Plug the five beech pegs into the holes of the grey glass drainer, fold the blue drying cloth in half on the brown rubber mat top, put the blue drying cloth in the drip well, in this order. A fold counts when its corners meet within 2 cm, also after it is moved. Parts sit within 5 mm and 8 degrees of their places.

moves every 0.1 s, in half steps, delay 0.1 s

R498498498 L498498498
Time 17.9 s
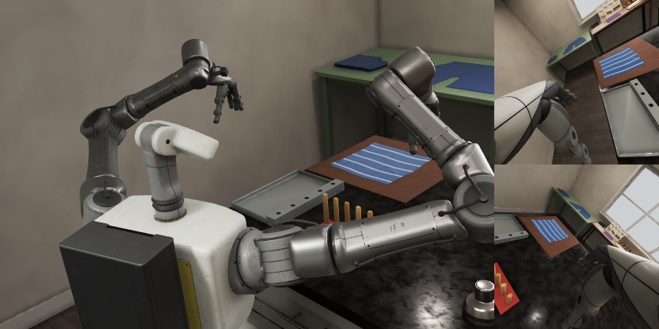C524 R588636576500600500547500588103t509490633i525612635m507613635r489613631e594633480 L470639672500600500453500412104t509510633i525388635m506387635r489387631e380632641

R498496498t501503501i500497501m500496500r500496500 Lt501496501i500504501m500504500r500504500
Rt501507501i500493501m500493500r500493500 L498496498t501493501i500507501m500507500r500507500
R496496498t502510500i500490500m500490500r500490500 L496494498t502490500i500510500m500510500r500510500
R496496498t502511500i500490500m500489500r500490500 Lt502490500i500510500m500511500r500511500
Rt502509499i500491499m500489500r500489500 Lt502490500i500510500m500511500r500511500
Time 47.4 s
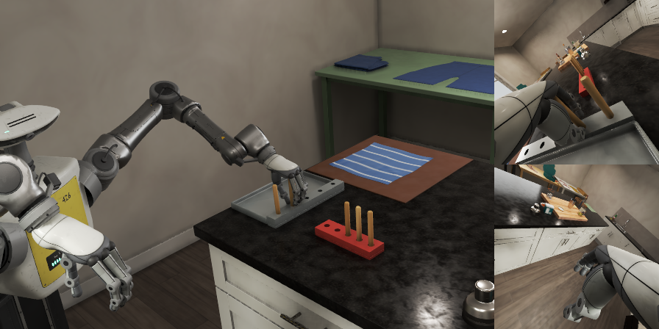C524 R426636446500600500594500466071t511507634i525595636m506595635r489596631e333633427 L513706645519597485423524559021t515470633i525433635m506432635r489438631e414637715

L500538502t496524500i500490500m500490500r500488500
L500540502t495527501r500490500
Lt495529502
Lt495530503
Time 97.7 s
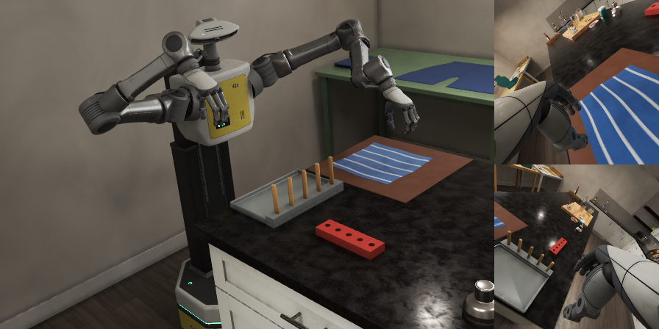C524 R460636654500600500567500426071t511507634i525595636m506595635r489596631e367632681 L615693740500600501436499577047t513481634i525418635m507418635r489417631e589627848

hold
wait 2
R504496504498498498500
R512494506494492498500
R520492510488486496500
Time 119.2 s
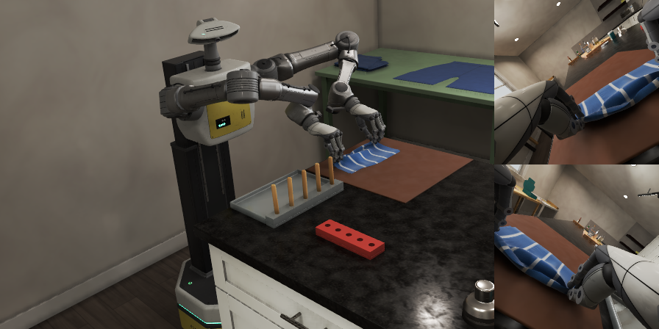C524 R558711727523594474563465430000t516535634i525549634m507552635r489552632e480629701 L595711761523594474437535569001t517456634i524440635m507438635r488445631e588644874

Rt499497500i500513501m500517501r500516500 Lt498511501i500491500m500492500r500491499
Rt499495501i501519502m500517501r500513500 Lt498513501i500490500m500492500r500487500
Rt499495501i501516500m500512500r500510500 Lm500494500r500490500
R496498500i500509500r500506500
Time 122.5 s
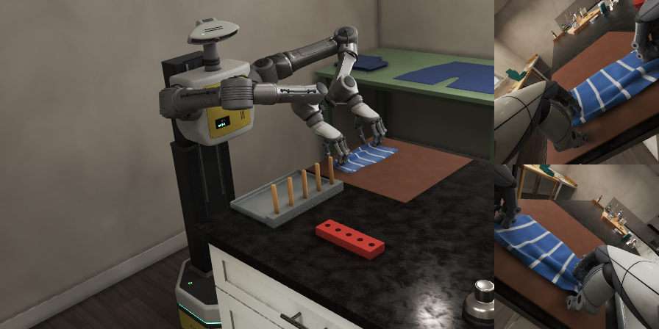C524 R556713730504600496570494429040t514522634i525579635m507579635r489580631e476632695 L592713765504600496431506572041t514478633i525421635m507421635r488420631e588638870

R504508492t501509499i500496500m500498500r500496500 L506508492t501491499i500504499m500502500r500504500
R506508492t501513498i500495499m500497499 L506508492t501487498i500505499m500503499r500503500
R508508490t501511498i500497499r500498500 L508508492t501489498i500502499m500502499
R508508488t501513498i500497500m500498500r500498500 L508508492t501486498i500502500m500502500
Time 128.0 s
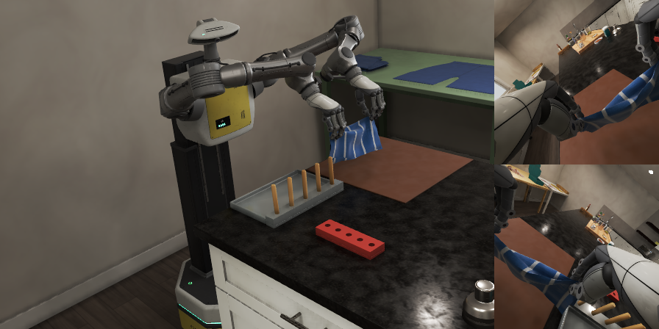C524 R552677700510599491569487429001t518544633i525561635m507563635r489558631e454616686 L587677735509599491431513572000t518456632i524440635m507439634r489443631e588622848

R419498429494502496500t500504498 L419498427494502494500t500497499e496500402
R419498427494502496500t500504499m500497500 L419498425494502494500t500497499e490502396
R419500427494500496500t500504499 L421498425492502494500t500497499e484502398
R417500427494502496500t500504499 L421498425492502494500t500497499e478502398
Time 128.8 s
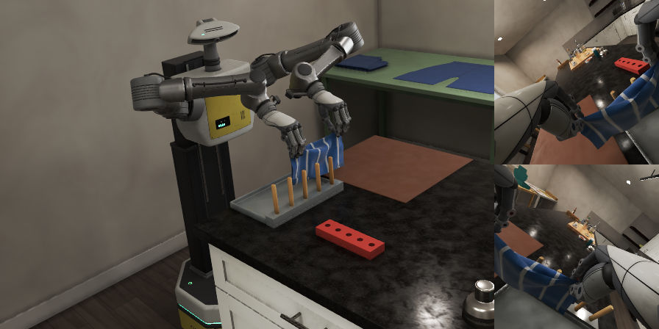C524 R517677668518597482565475429001t518544633i525561634m507562635r489557631e410618675 L553677702517597481435525571000t518456632i524440635m507439634r489443631e580621806

R437498427492502496500t500505499i499497500 L437498429492500494500t500497499e452508413
R445498429492500494500t500505499 L445498429492500494500t500497499e453508423
R455498437494500494500t500505498i499496499r500499500 L455498437492502494500t500497499e457512435
R463498447494500494500t500506498i500495498m500496498 L465498449492502494500t500497499e463512449
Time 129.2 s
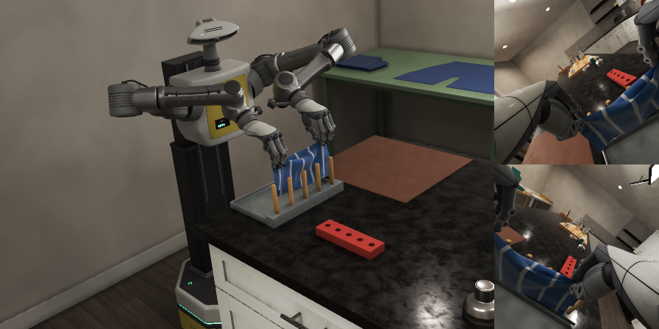C524 R503677652521595477564469430001t518544634i524561635m507562636r489557631e391621676 L540677686521595477436531570000t518456632i524440635m507439634r489443631e569622787

R477498466t500506498 L479498468t500497499
Rt500506498r500499500 L492498490t500497499
R500496502t500506498i499496499m499496499 Lt500498499
Rt500506498 Lt500498499
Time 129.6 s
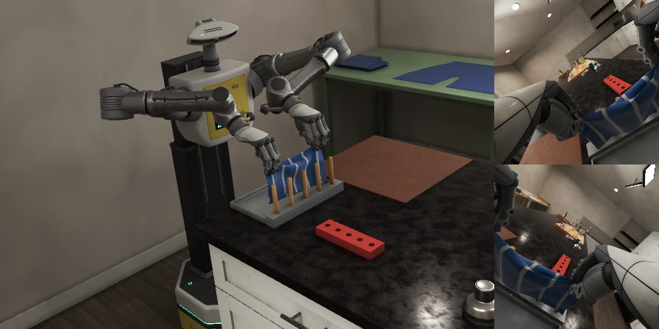C524 R499678645523594475564466431001t517544633i525560635m507562635r489556631e385623677 L535677679523594475437534570000t518456632i524440635m507439634r489443631e564623779

Rt500506498 Lt500497499
Rt500506498 Lt500497499
Rt500506498 Lt500497499
R502498506t500506498 L502498504t500497499
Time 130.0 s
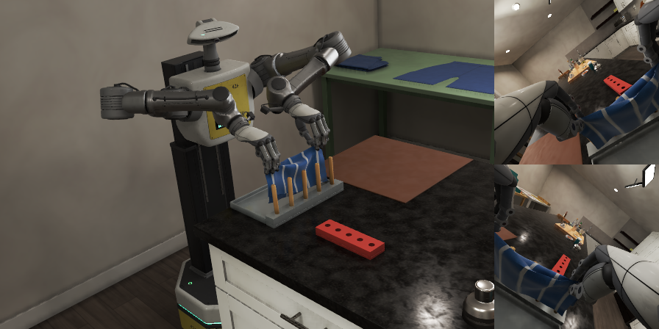C524 R499677645523594475563466431001t517543634i524560635m506561636r489555631e385623677 L536677679523594474437535570000t518456632i524440635m507439634r489443631e564623780

Rt500506498 Lt500497499
Rt500506498 Lt500497499
Rt500506498 Lt500497499
Rt500506498 Lt500497499
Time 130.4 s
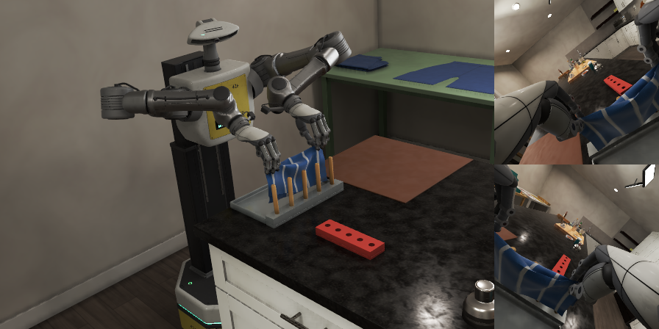C524 R499677646523594475563466431001t517543634i524560635m506561636r489555631e385623677 L536677680523594474437535570000t518456632i524440635m507439634r489443631e564623780

Rt500506498 Lt500497499
Rt500506498 Lt500497499
Rt500506498 Lt500497499
Rt500506498 Lt500497499
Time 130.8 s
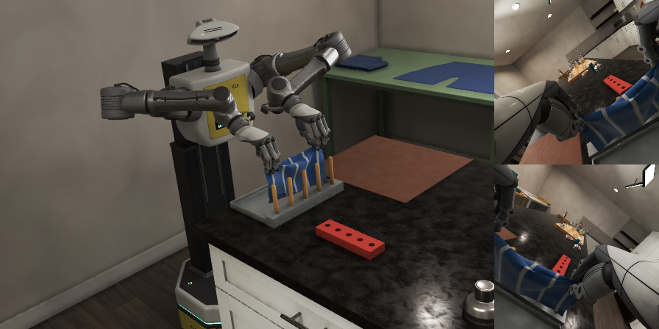C524 R499677646523594475563466431001t517543634i524560635m506561636r489555631e385623677 L536677679523594474437535570000t518456632i524440635m507439634r489443631e564623780

R500508504498500498500t500506498 L498508504498498498500t500497499
R498526506496500496500t500506498 L496526506496498496500t500497499
R496542508494500494500t500506498 L496540508494500494500t500497499
R496546508494500494500t500506498 L494546510492502494500t500497499
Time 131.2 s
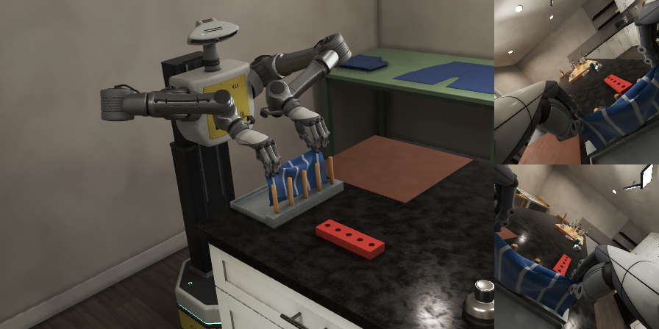C524 R499681646525593473563463431001t517543634i524560635m506561636r489555631e385624676 L536681680525593473437537568000t518456632i524440635m507439634r489443631e564625779

R492546512494500494500t500506498 L486544518494500494500t500497499
R486546520t500506498e500516494 L478542526t500497499e498522488
R475542530t500506498e494510498 L469538537502500502500t500497499e498516492
R463534543502500502500t500506498 L463534545504500504500t500497499e500516494
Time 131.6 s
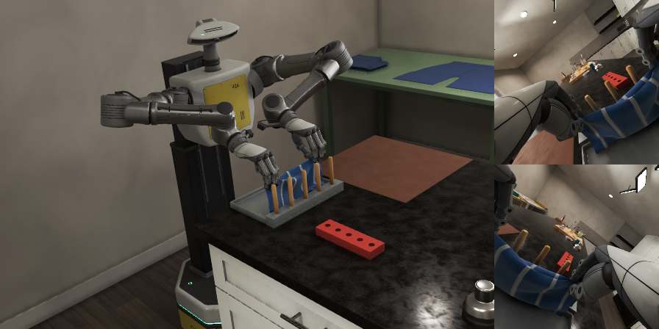C524 R497692649528591470561459432001t517543634i524560635m506561636r489555631e384629675 L532690684528591470439541567000t518456632i524440635m507439634r489443631e565631777

R457532549504500506500t500506498 L459534549504500504500t500497499e498518492
R455530551504500506500t500506498 L457532547504500504500t500497499e494518488
R457530549506500506500t500506498 L459532545506500506500t500497499e494518488
R459528547508500508500t500506498 L463530545508500508500t500497499e494516490
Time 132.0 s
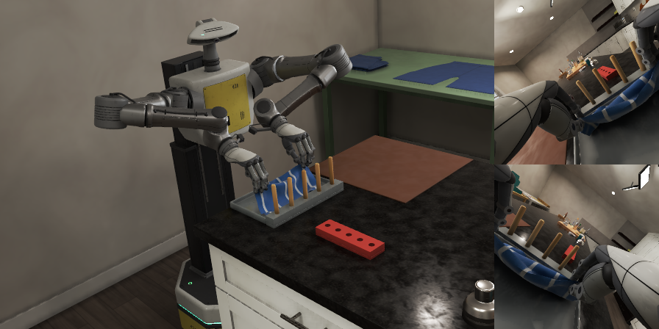C524 R487699659526593473562462431001t517543634i524560635m506561636r489555631e378630677 L523698694525593472437537568000t518456632i524440635m507439634r489443631e564634775

R461528547508500510500t500506498 L465530543510500508500t500497499
R461526547508500510500t500506498 L465530541510500508500t500497499
R475526532508500506500t500506498 L476530526506500506500t500497499
R492526512504500504500t500506498 L494528508504500504500t500497499
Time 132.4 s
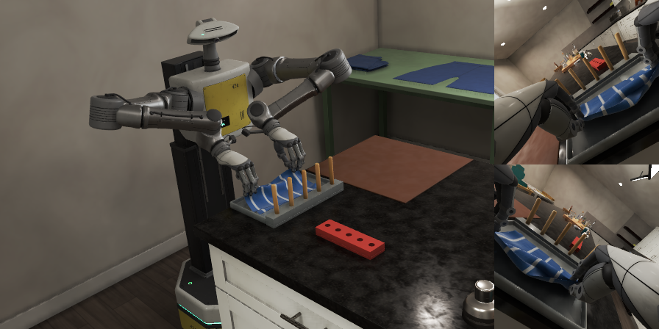C524 R479706668520595478564470429001t517543634i524560635m506561636r489555631e374630678 L515705702520596478436529571000t518456632i524440635m507439634r489443631e563638773

R502520500t500504499i500498499m500499499r500502500 L504520500t499499500i500501499m500499500r500498500
Rt499497500i500504500m500504499r500508500 L504508500t499506501i501496500m500495501r500493500
Rt498490500i500509500m500508499r500512500 Lt498512502i501491501m500491501r500491500
R500496504500500500500t498488501i500510501m500509500r500509499 Lt498513502i501490501m500492501r500490500
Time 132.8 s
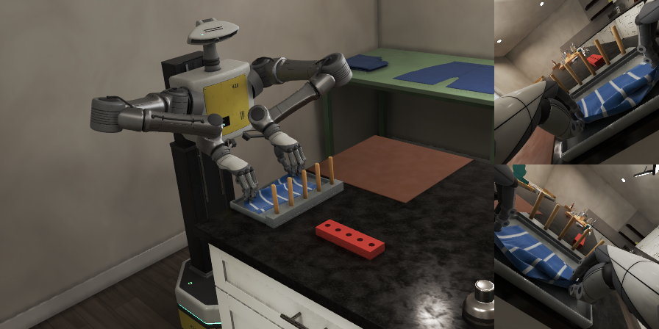C524 R479709668519596480565472429003t517542634i525561635m506563635r489560631e375632678 L515709702518596479435528571005t517458633i525438634m507436635r489439631e564641773

R500498504t498490501r500509500 Li500493501r500492500
Ri500503500 Lm500498500
Lr500497500
hold
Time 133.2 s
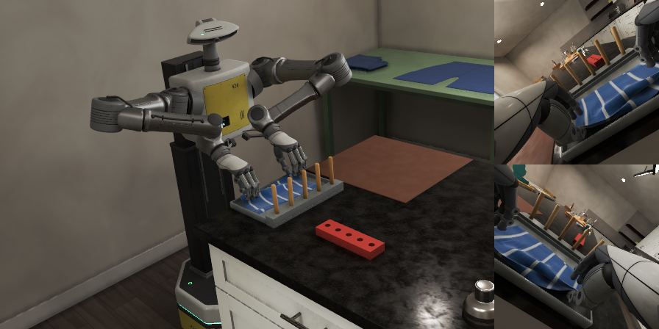C524 R479709669519596480565472429023t515531635i525570636m506571635r489570631e375632678 L515709702518596479435528571023t515469634i525430636m507430635r488430631e564641773

hold
Rt500501500m500499500
R498488502504500504500t500497500i500503500m500503500r500503500 L498488504504500504500t500503500i500497500m500497500r500497500
R498470504510500510500t499494499i500507500m500507500r500507500 L498472506510500508500t499507500i500493500m500493500r500494500e504474510
R502452500512500512500t499491499i500509500m500509500r500509500 L504454500512500512500t499508500i500491500m500491500r500492500e508462518
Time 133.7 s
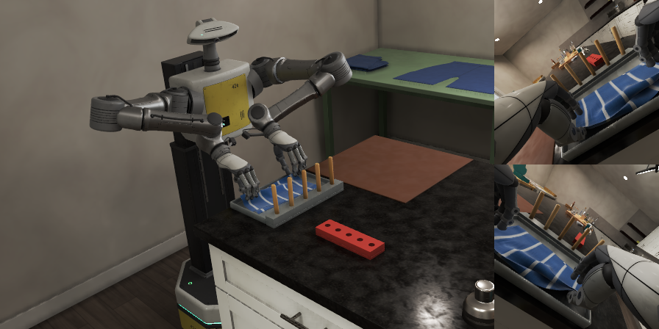C524 R478708669517597482565475428026t515530635i525572635m506572635r489572631e375631678 L515707702516597482435525572026t515471634i525428636m507428635r488427631e564641773

R510440492514500514500t499493500 L510438492514500514500t499506500e510460522
R518432484516500514500 L518430484516500514500e508458522
R524426480516500514500 L524428480516500516500e504456522
R522434480514500514500 L522436480512500514500
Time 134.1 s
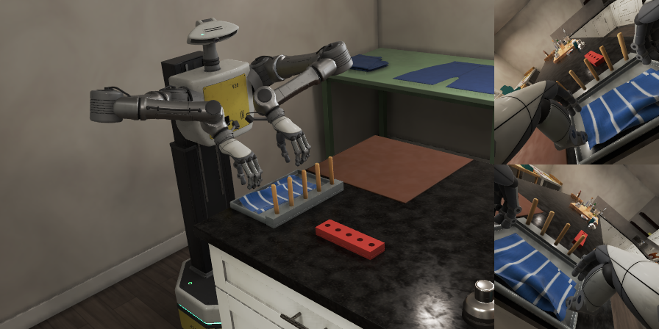C524 R480695666507600493567490426042t514521634i525580635m506579635r489580631e375626679 L517695700507600493433510574041t514478634i525420636m507420635r488420631e565632777

R518450486510500510500 L514448486508500510500
R510468494506500506500 L508466494506500506500
R502486500 L502486500
hold
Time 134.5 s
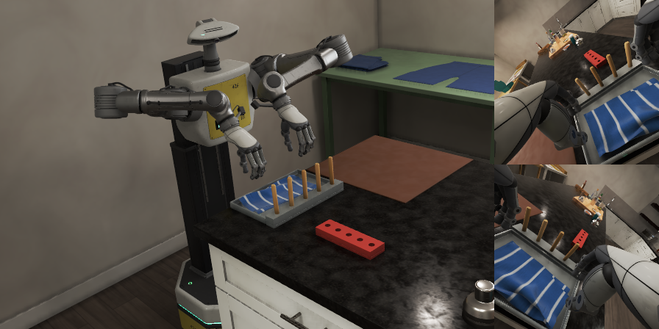C524 R483686663500600500567500426042t514521634i525580635m506580635r489580631e379623679 L520685697500600500433500574042t514478634i525420636m507420635r488420631e566626780

hold
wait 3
L502500504
hold
hold
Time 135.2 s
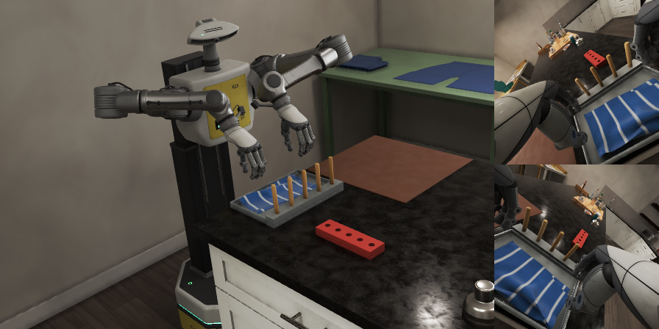C524 R483686663500600500567500426042t514521634i525580635m506580635r489580631e379623679 L520686697500600500433500574042t514478634i525420636m507420635r488420631e566626780

R502500504t500502500
R502510502500500498500t501506500i500497500m500496500r500496500
R502524500498500496500t501509500i500493500m500493500r500493500
R504540498496500496500t502511500i500490500m500490500r500490500
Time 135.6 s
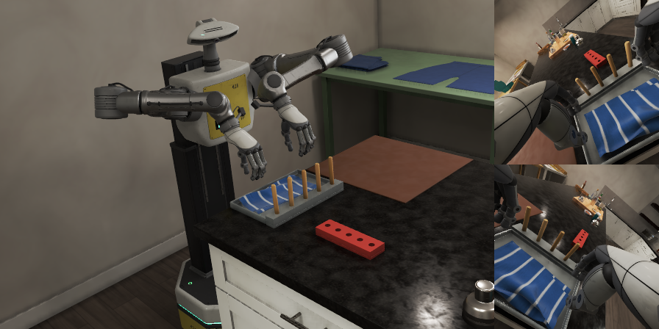C524 R484688663501600500567499426037t514525634i525578635m506578635r489578631e379623679 L520686697500600500433500574042t514478634i525420636m507420635r488420631e566626780

R506552496494500496500t502511500i500489500m500489500r500489500e514512490
R508558494492500494500t502510500i500489500m500489500r500489500
R508558496492500494500t500502499i500498499m500499499r500494500
R506550498494500494500t500507498i500496499m500498499r500496500
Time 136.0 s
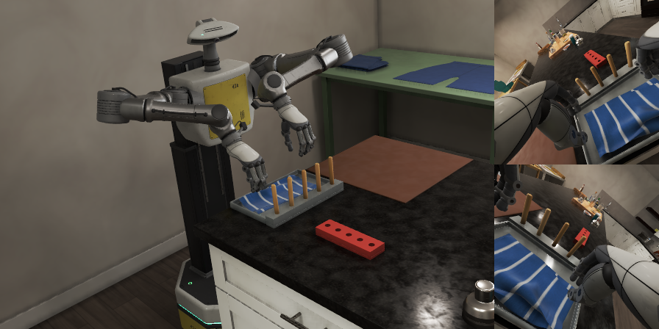C524 R485700661505600495567493426011t516538634i525565635m506564636r489565631e381626677 L520686697500600500433500574042t514478634i525420636m507420635r488420631e566626780

R504540498496500496500t500501500i500498500m500497500
R502530500i500500501m500499500
R500520502498500498500t500503499i500498500m500499500
R500510504t500499500i500499500m500499500
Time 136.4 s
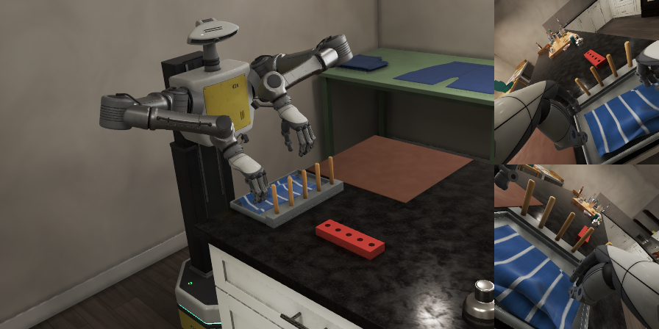C524 R486708660507600493567490426008t517539634i525564635m506563635r489563631e383630675 L520686697500600500433500574042t514478634i525420636m507420635r488420631e566626780

Rt500501500i500499500m500500501
Rt500503499i500498499m500499499
Rt501509498i499495499m500498499
R500498502t500499501i500499500m500499500
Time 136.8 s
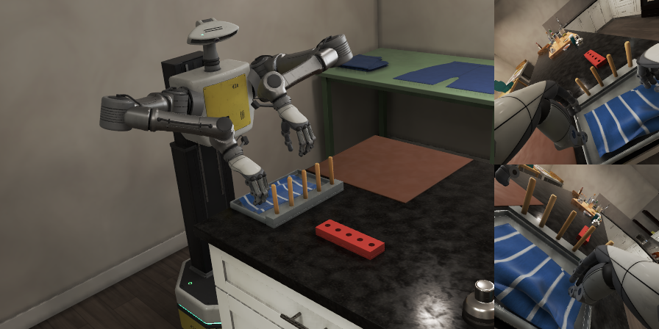C524 R486709660507599493567489427004t517542633i525562635m506563635r489563631e384631675 L520686697500600500433500574042t514478634i525420636m507420635r488420631e566626780

R500504502t499498500
R500512502t499494502
R500516502
R500514502
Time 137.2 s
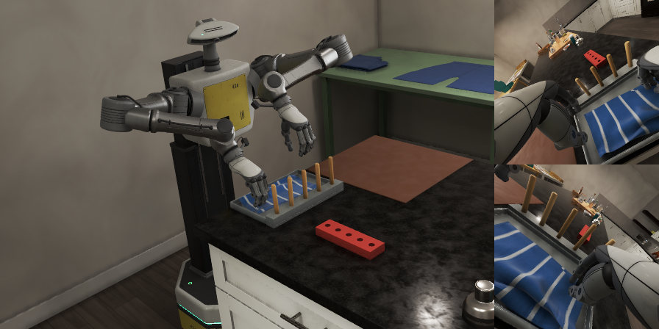C524 R486711660507599493567489426005t517541634i525561635m506562635r489563631e384631674 L520686697500600500433500574042t514478634i525420636m507420635r488420631e566626780

R506506500
R512504496
R516504492
R516504490
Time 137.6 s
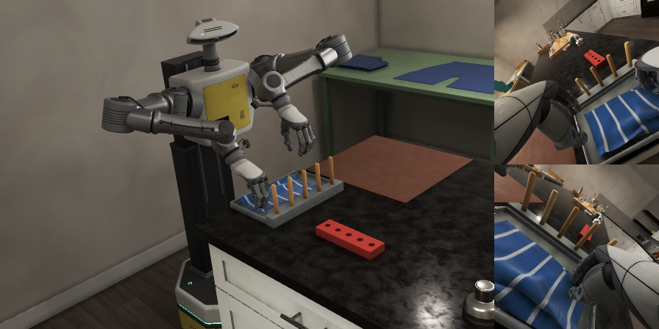C524 R487712660507599493567490427008t516537635i525561635m506562635r489563631e385632674 L520686697500600500433500574042t514478634i525420636m507420635r488420631e566626780

R516506490t501503499
R514506490t501505498
hold
R504502498t501505498
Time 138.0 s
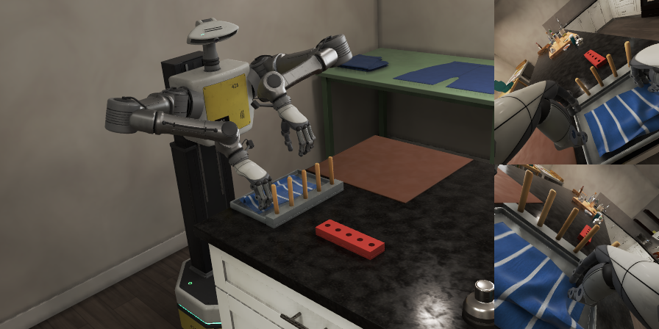C524 R490712657507600493567490426008t516537635i525561635m506562635r489563631e388633673 L520686697500600500433500574042t514478634i525420636m507420635r488420631e566626780

R502486500r500498500
R500466502t500504499r500497500e498482506
R494444508t499497500i500504500m500504500r500502500
R490428514t498487501i500512500m500512500r500511500
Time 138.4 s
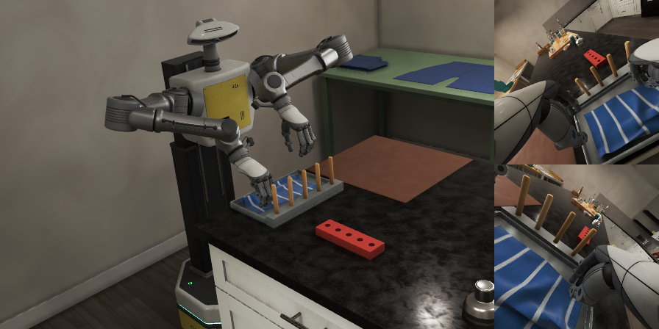C524 R490708657507599493567490426004t517542633i525561635m506562635r489561631e388631673 L520686697500600500433500574042t514478634i525420636m507420635r488420631e566626780

R488418518t497481501i500517500m500516500r500513500
R486416516m500513500r500516500
R490432512i500508500
R494452510
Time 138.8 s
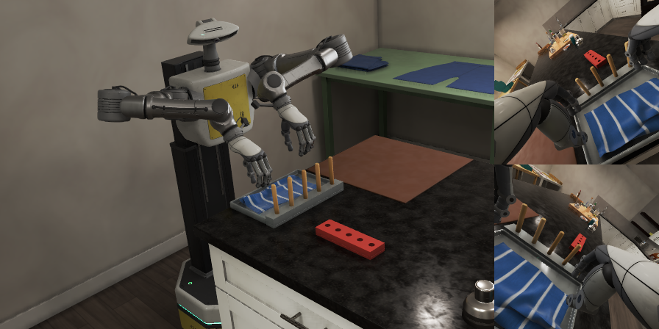C524 R488691660508599492567489427038t514524634i525578635m506578635r489577631e382625677 L520686697500600500433500574042t514478634i525420636m507420635r488420631e566626780

R496474506
Rt500499500
R500498504
hold
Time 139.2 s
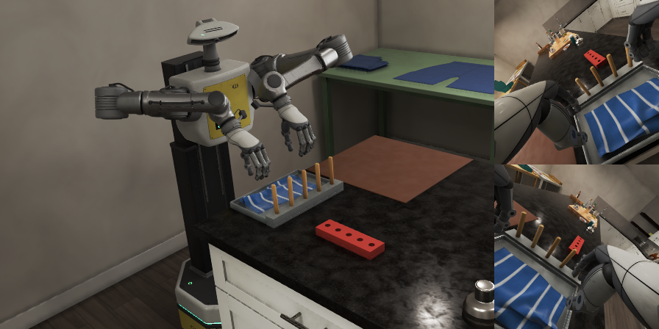C524 R487687660508599492567489427041t514522634i525580635m506579635r489581631e380623679 L520686697500600500433500574042t514478634i525420636m507420635r488420631e566626780

hold
hold
hold
hold
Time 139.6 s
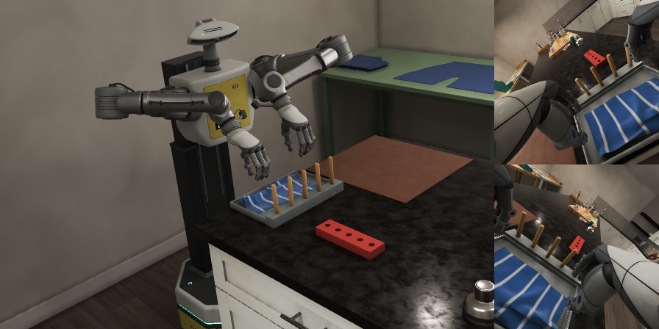C524 R487687661507599493567489427041t514522634i525580635m506579635r489581631e380623679 L520686697500600500433500574042t514478634i525420636m507420635r488420631e566626780

hold
hold
hold
hold
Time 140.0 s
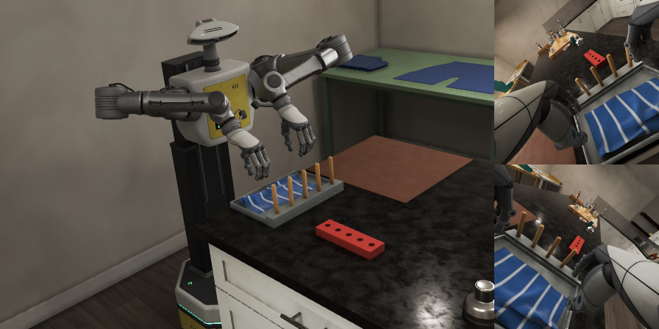C524 R487687661507599493567489427041t514522634i525580635m506579635r489581631e380623679 L520686697500600500433500574042t514478634i525420636m507420635r488420631e566626780

done
